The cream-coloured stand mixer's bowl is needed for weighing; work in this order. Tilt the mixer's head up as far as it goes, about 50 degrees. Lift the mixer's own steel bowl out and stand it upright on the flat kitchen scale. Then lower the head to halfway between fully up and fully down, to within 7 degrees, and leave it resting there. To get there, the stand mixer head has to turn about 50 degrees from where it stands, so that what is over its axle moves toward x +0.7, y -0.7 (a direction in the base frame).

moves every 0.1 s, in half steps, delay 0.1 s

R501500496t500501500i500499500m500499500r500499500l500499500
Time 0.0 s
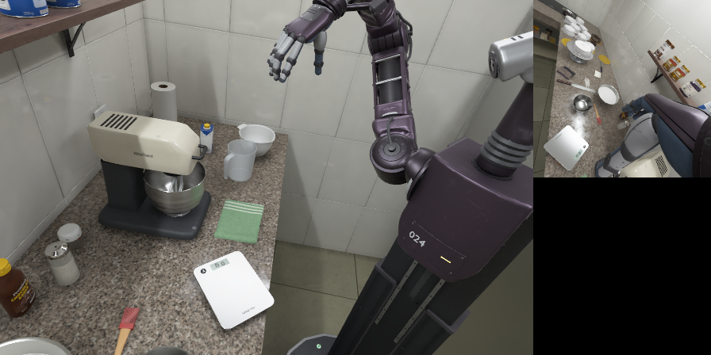C537 R526552403500600500422500437081t513490603i518589604m503590605r489590602l476588586e583543458

R495506497499498502500t500505502i500497501r500498500l500499501
R484514498498496503500t500518504i500491503m500494501r500496500l500498501
R466532503495492507500t500502501i500498501m500496500l500498502
R448550508494486513500t500499500m500499500r500499500l500501500
R432568516490484518500t500498500i500501500m500501500r500497500l500497501
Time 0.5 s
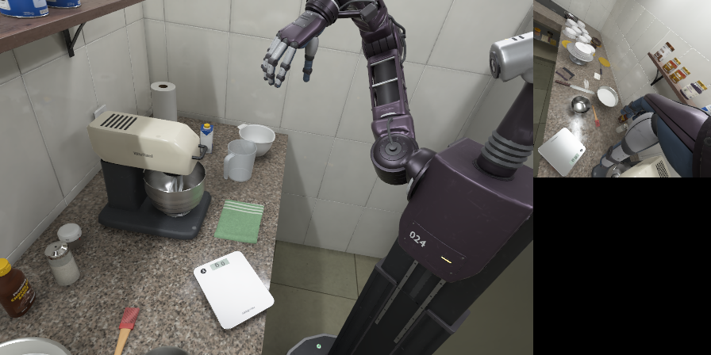C537 R521556404497600498425496434073t512499606i518584606m503585606r490586602l476586587e581546460

R427576524486484520500t501519502i500490502m500496500r500495500l500496502e462588540
R428580530485486521500t500502500i500498500m500496500l500499501e475594536
R430580537486490524500i500500499m500496500r500496500l500497502e489590529
R436580543484496526500t500492497i500502498m500496499r500497500l500498501e507586525
R440582551483502525500t500497499i500499499m500496500r500497500l501496502e524580522
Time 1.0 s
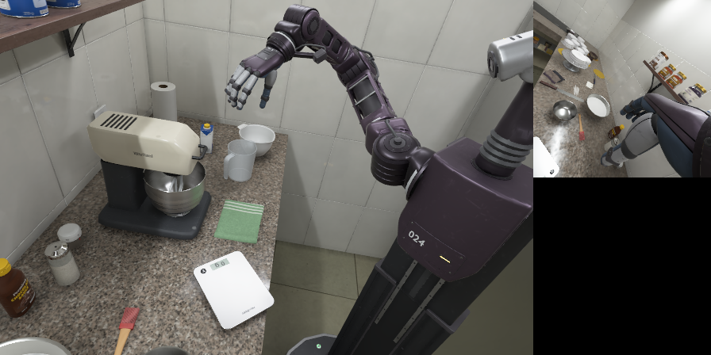C537 R503575411480597484436475428069t512500606i518581606m503582606r490580602l476582589e573567469

R447582558482508526500t500501499i500496500m500495500r500497500l501497501
R451582563483514527500t500503500i500498500m500498500r500496500l500496502
R461580563483520527500t501517500i500492501m500496500
R467578560484526526500t500504500i500496500m500496500r500496500l500497501
R476574554486528524500t500503500i500496500m500495500r500497500l500497501
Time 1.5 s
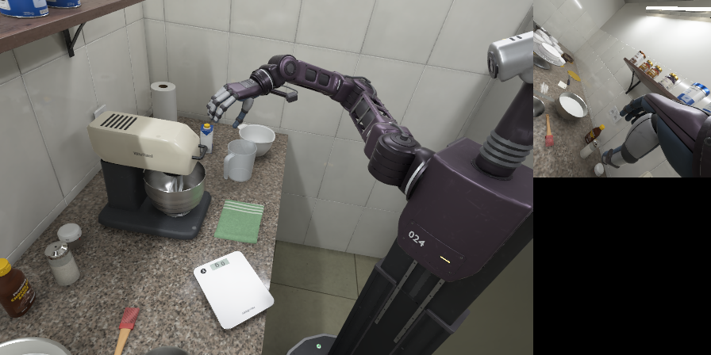C537 R489596427456585472438449441055t513508605i518575606m503576605r490576602l476577591e581587473

R483570549488530524500t499498499i500498499m500496500r500496500l500497501
R485566546488532524500t500501500i500497500m500496500r500496500l500497500
R488560541488532521500t500508500i500496500r500495500l500496500
R490560539489532519500t501521497i500489499m500494499l500496500
R492556536489532519500t500508500i500495500m500497500r500496500l500496500
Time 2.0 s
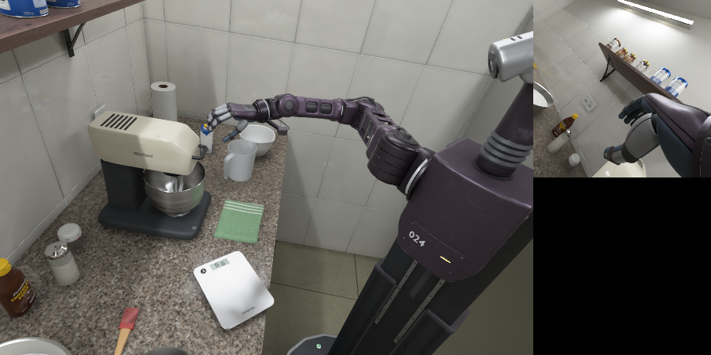C537 R485612440433571478438430464046t513511605i518570606m503570605r490569602l477571592e591601472

R494554533489534519500t501518496i500488499m500492499e504460505
R496552529489534519500t499494501i500500501m500499500r500499500l500499500e491462506
R496552529492536519500i500500501m500497500r500497500l500497500
R496552529492536519500i500503500e478518499
R498550528493534517500e471518499
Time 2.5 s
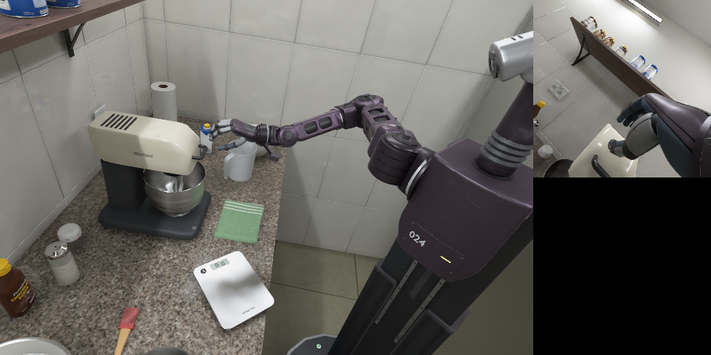C537 R483626449418557494444418489033t512518604i518563606m504564605r490566602l477567592e592597472

R499544522493532517500e468516500
R501534516494526513500e472518498
R500522510496518509500
R500510503
hold
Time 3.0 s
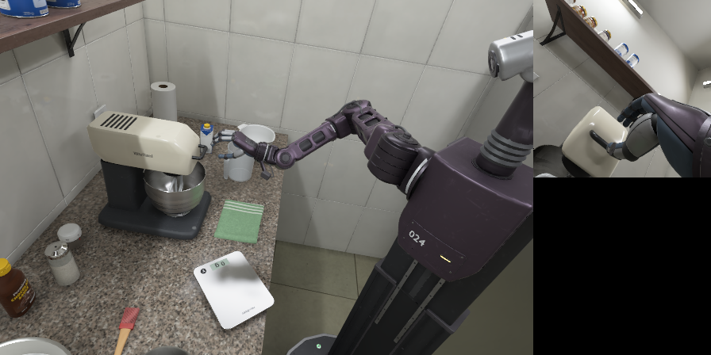C537 R483635455412547510453412505035t512516605i518563605m504563605r490564602l477565592e587602472

R500500497500500500500
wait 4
R499498494
hold
R499498494
hold
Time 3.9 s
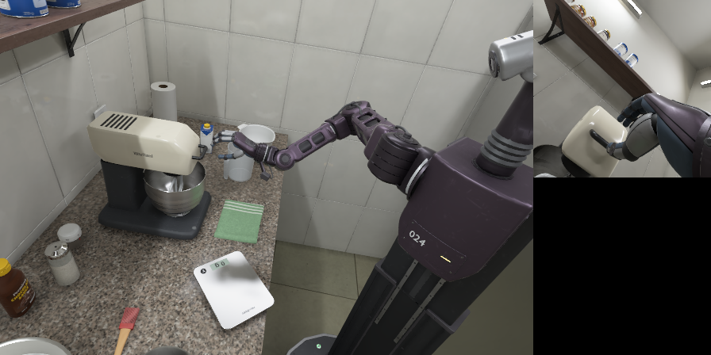C537 R483635455412547510453412505035t512516605i518563605m504563605r490564602l477565592e586603472

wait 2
R495502497
R490504498
R481510499
R473514500
R463518501
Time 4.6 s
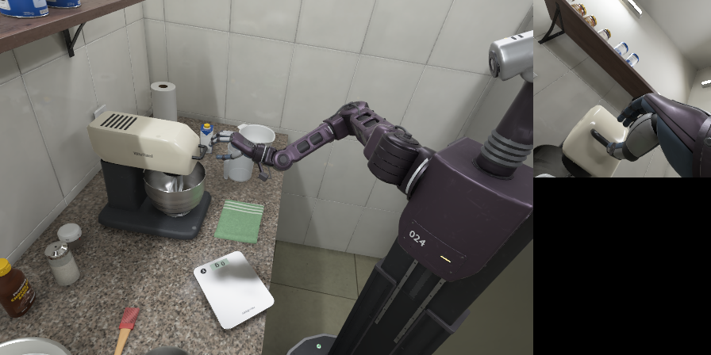C537 R481636455412547510453412505035t512516605i518563605m504563605r490564602l477565592e584604472

R457522502t501505500i500495500m500496500r500495500l500496500
R458520500
R466516500t500505500m500496500r500495500l500496500
R476512500t500504500i500496500m500496500r500495500l500495500
R486508500t500504500i500496500m500496500r500495500l500495500
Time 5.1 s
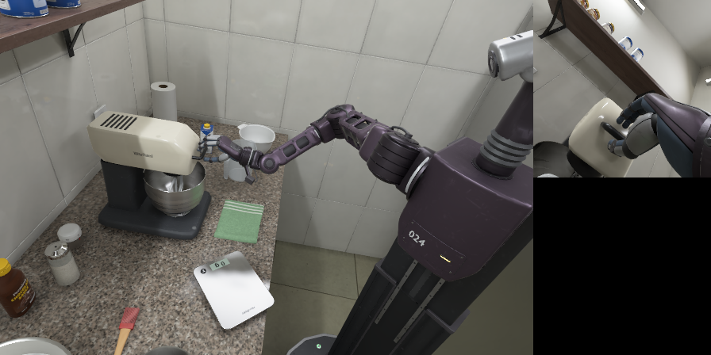C537 R471641456412547510454412505026t513520605i518559605m504559605r490559602l477562592e575607470

Rt500504500i500496500m500496500r500495500l500495500
Rt500504500i500496500m500496500r500495500l500495500
Rt500504500i500496500m500496500r500495500l500494500
Rt500504500i500496500m500496500r500495500l500494500
Rt500505500i500495500m500496500r500495500l501494500
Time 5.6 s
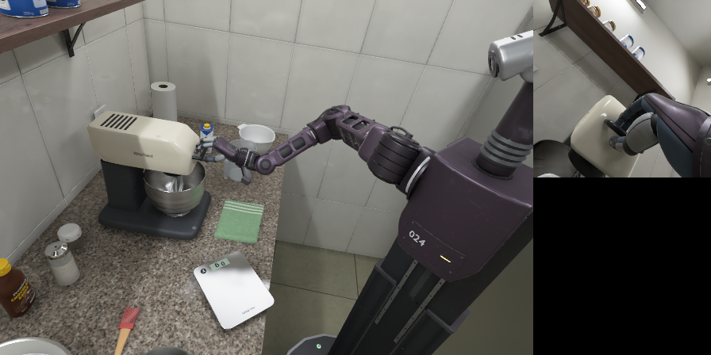C537 R469642456412547510453412505015t513526605i518553605m504553605r490552602l476554592e572608470

Rt500505500i500495500m500496500r500495500l501494500
Rt500505500i500495500m500496500r500495500l500494500
R500496497t500500499i500495500m500496500r500495500
R498488496t500499499i500495500m500495500l500499500
R495478497i500496500m500495500
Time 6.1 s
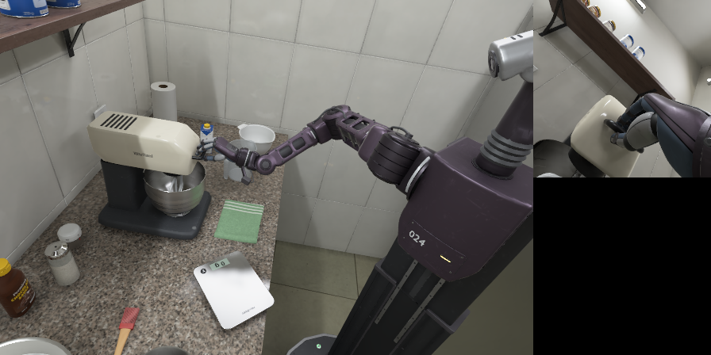C537 R469642456412547510453412505005t513529605i518546605m504548605r490544602l476546592e573608470

R490458498t500503499m500497500r500498500l500499500
R487438498500500503500t502524493i499491496m500498498r500497500l500498499
R478420499t505544480i498483490m500494495e499478504
R471412499t507555468i498479486m501491494l501497499e495476504
R464412499500500503500t506544471i498482487
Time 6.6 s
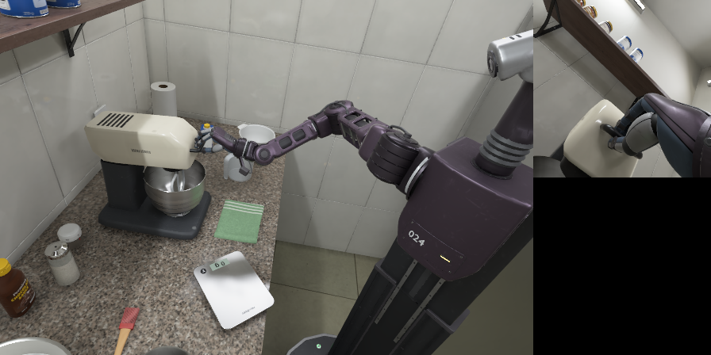C537 R466631457412546510454411505000t513527605i517537603m504541603r490540603l477543591e573603471

R461410500t506539474i498479486m500495497r502491495
R460414501499500504500t506537475l502495498
R457418502r501493496
R454422502t507538475r500495497
R449424503e456488489
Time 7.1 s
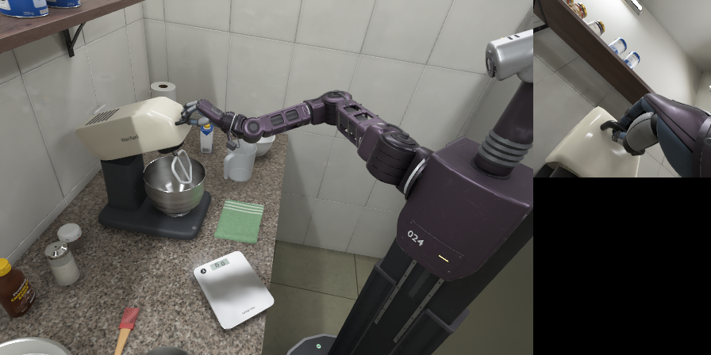C537 R455612458411545510455411505000t512532603i517537603m504538601r490538601l477544592e568596471

R446426504499502504500t507539475i498479487m500496498e447490485
R445430505
R446438504r502496498
R451444504500502503500i498478485
R466458503t508539475r501497499
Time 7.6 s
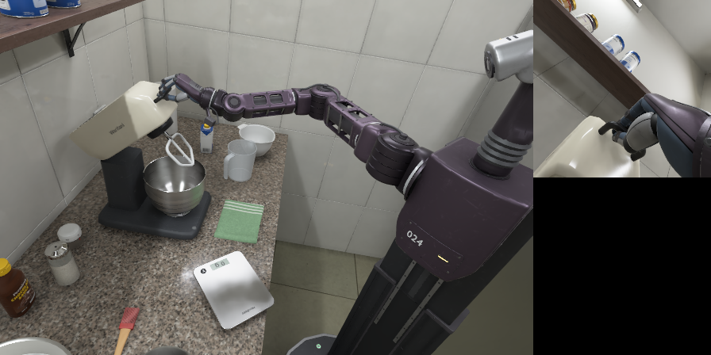C537 R440596459411544510457410505000t512532603i517537603m504537601r490537601l477544592e556592467

R482470502r500498499
R497480500m501496498
Ri498477485r501497499
hold
hold
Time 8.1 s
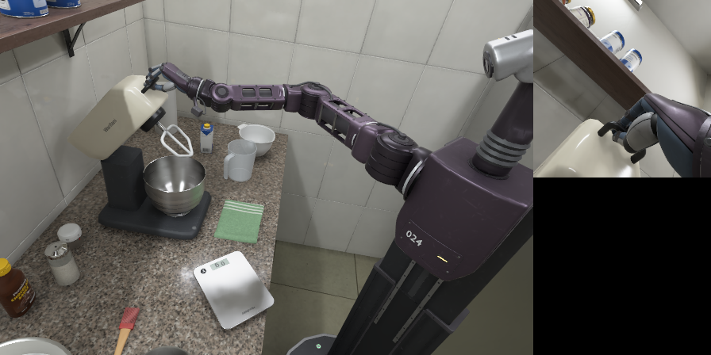C537 R433591460410543510457410504000t512532603i517538604m503536601r490536602l477544592e550591464

R511490498i497476483
R507486497t508539475
R503484500l502496498
R501484498i497477484
R503484500t509540474
R503484500
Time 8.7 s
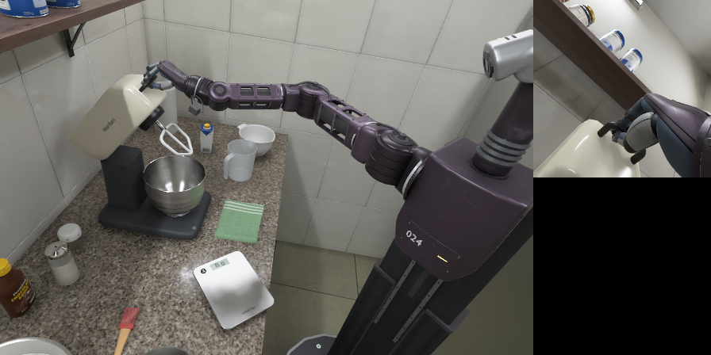C537 R431590460410543511457410504000t512532603i517537603m503536601r490536601l477543591e548591464

R500484500r500498499
R500484500
R510490497t508542471i498481488r501497498l500499500
hold
R510490497l501499500
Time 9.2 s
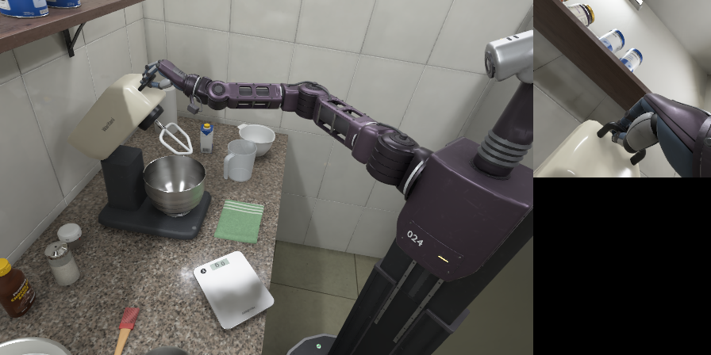C537 R431590460410542511458409504000t512532604i517537603m503535601r490535601l477543591e547590463

R510488497500500500500i498480487
Rt508541472l501498499
Rr500498498
R509490494
Rt508542471
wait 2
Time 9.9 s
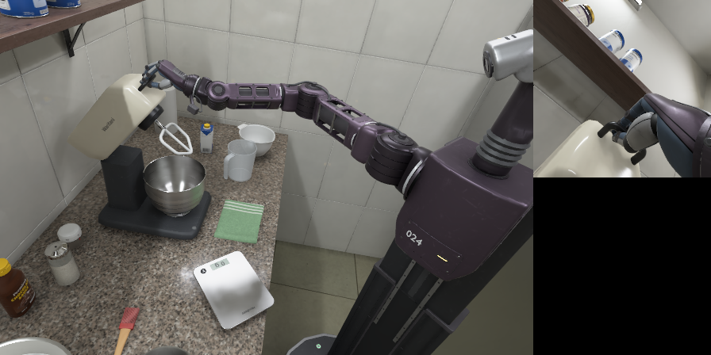C537 R431590460410542510458409504000t512532603i517537603m503535601r490536600l477543591e547590463

R509488494500500500500
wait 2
Rt508541471i498481488
R508494496t506536477i499484490l501499500
Rt502516493i500494497m500499500r500499500l500499500
Rt499497500i501502500m500501500r500501500l500501500
Rt499495500i500504500m499503500r500503500l500501499
Rt499495500i499507501m499505500r500504500l500504500
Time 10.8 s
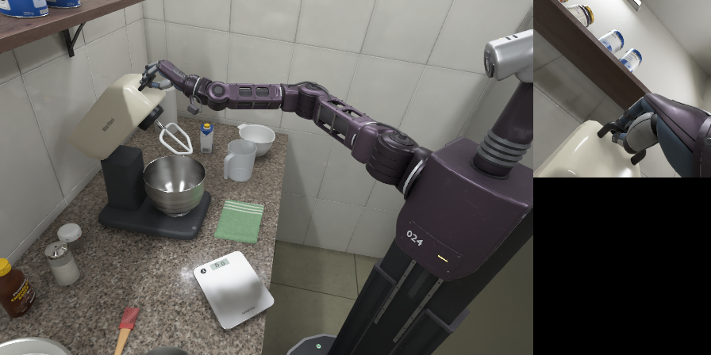C537 R431589460410542510459409505000t512530604i520537603m503536601r490536601l476544592e547591463

Rt500492500i501514502m498512502r499516501l500511500
Rt501493500i500513502m500517503r500518500
R501502498t501495500i499510501m500514503r499514501l500507500
Rt501499500i499507500m501509502r500507500l500506500
R507498497t501495500i500511500m501511501r500509501l500511500
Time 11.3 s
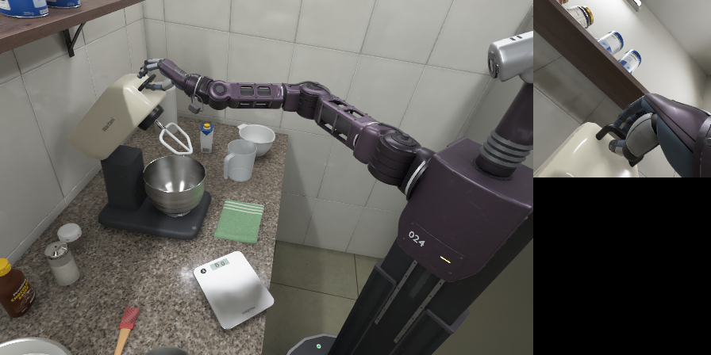C537 R431589460410542510458409505020t511520604i518552605m502553604r489554601l477554591e547590463

R516492499i500510500
R530488499t501496501i500506500m501506501
R544488497500498497500
R557514496500490493500r500501500
R566548500500480486500
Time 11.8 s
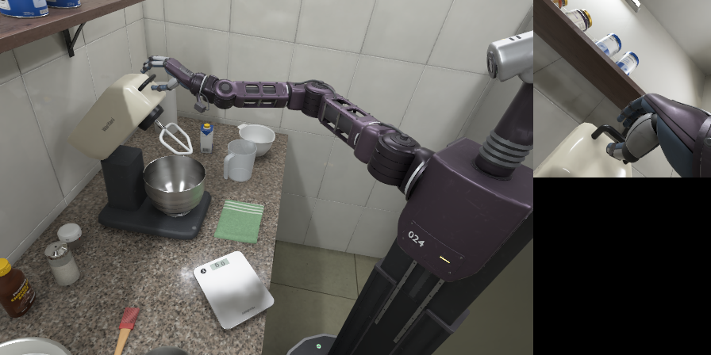C537 R436588460410543510457410505036t513515604i518563605m503563605r489563602l477565591e552589466

R568576501501478478500
R567588496500482473500e561520518
R566590486500488468500e553494515
R565590477501494467500
R564590472503502465500e520426502
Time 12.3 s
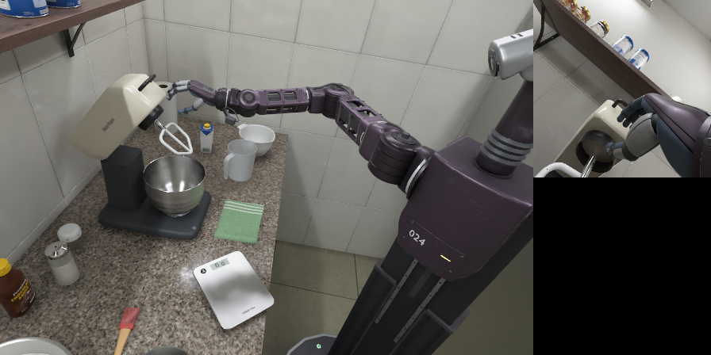C537 R453606460419559497441419498036t513515605i518563605m503563606r489564602l477565591e568591471

R562590471503508465500e500406493
R557592471502512462500e472404480
R548596473502512462500e449422472
R538604478500510461500e434450468
R528608488499506463500e430478470
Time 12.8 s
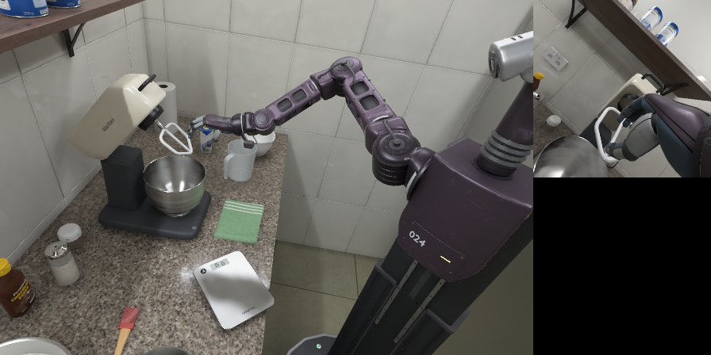C537 R469630453441581503419441501036t513515605i518563605m503563606r489564602l477565591e566571469

R518606498497502466500
R511598505496498470500
R505574506498496479500
R502548504498498486500
R502524501
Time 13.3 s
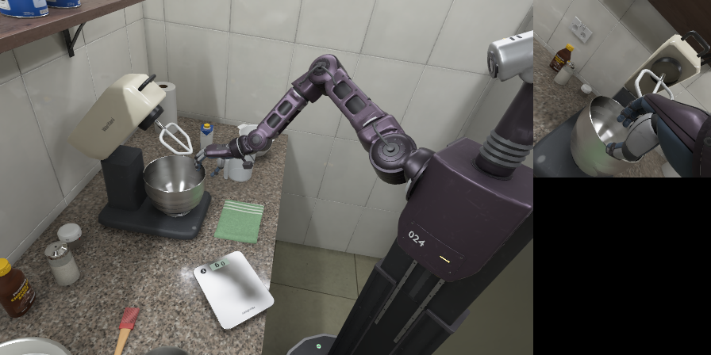C537 R474656453464593501407464504036t513515605i518563605m503563606r489564602l477565591e553572464

hold
hold
hold
hold
R495504497
R491510496
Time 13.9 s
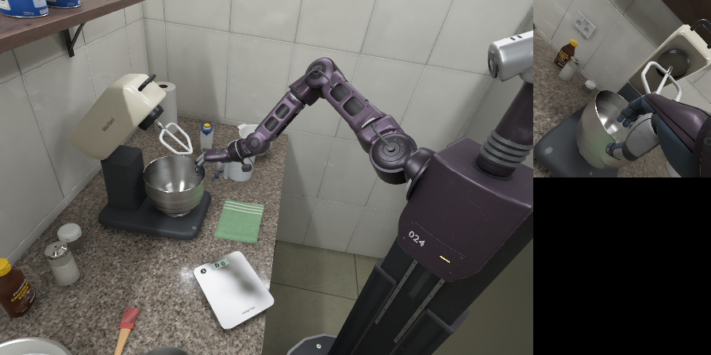C537 R474659454467594501406467504036t513515605i518563605m503563606r489564602l477565591e552574464

R483524496
R481538496
R482552497
R488560496t500506500i500496500m500494500r500495500l500494500
R495560497
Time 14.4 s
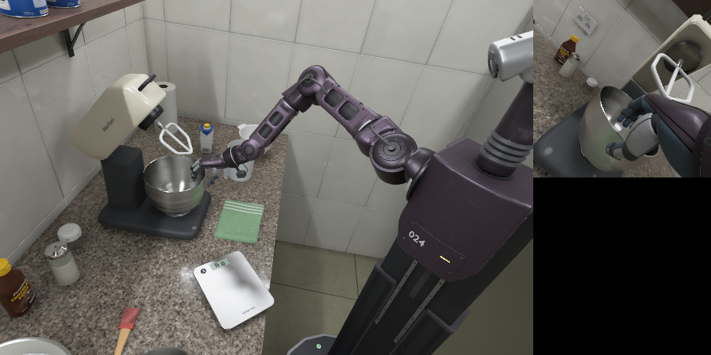C537 R471667454467594501406467504036t513515605i518563605m503563606r489564602l477565591e547580462

R501554496t500506500i500496500m500494500r500495500l500494500
R501536496t500505500i500496500m500496500r500495500l500496500
R502522497i500496500
R501510498t500511497i499495499m500496499
Rt500501500i500498500m500499500
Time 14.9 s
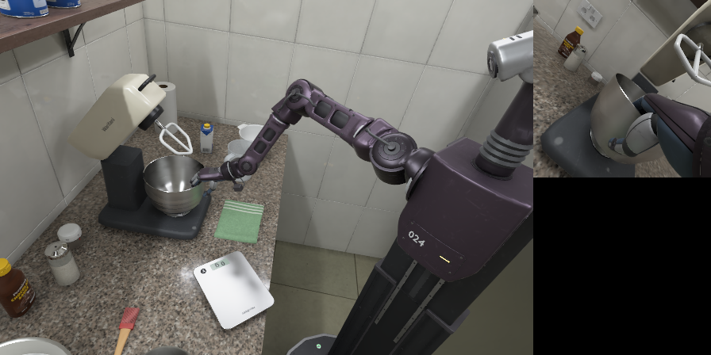C537 R470678454467594501406467504021t513523605i518557605m504555606r489556602l477558591e541588459

R501500498500498500500
Rt500501501i500497501m500495500r500495500l500495500
Ri500496500
Rt500505500i500497500m500494500r500494500l500495500
Rt500505500i500501500m500495500r500494500l500495500
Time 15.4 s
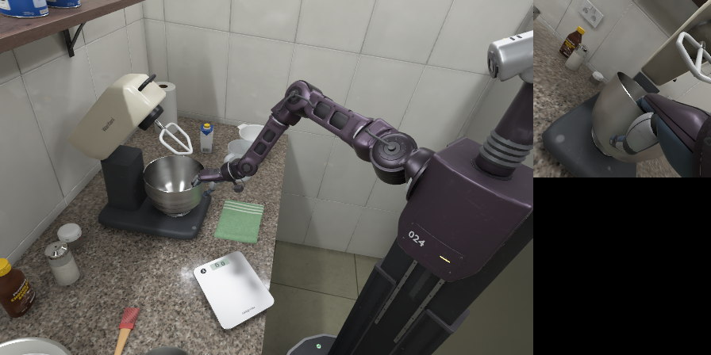C537 R470679454467594500406467503012t513527605i518553606m504550605r489552602l477554591e540588459

Rt500505500m500495500r500494500l500496500
Rt500505500i500502500m500495500r500494500l500495500
Rt500507498i500495499m500498499r500497500l500496500
Rt502524488i499484494m500495496l500499500
Rt505537476i499477490m501491494l501499500
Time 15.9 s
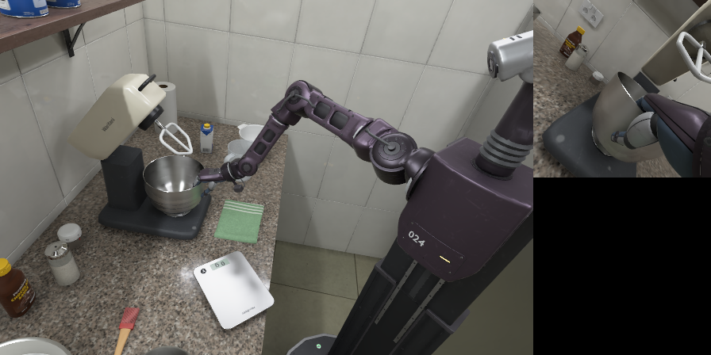C537 R470679454467595500405467503004t513532605i518553605m504544605r489544603l477547592e540588459

Rt506539471i499480490m501490494l501498499
Rt506538471m500489494r500499500
Rt505538472
Rt504537472m498488493l499500500
hold
